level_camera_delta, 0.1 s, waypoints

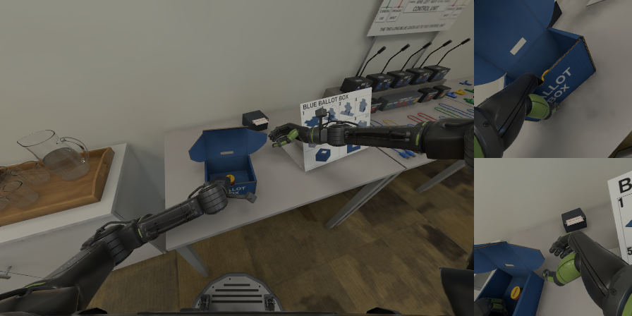R 148 410 496, -84 54 -8, -8 3 100, 40, tips 15 19 124, 21 74 125, 4 75 125, -12 75 122, -28 77 109. L -45 555 326, 0 100 7, -3 7 -100, 0, tips 16 -40 124, 21 -53 124, 4 -50 124, -12 -48 120, -27 -49 108. Base. Head 0 46. Camera 571, 0 72 69, 100 0 0

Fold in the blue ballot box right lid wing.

R474500508505495500492t500504500i500496500m500495500r500495500l500496500 L498513496498501501500t506461477i499520490m500509495r500503499l500499501 B500500500 E499500
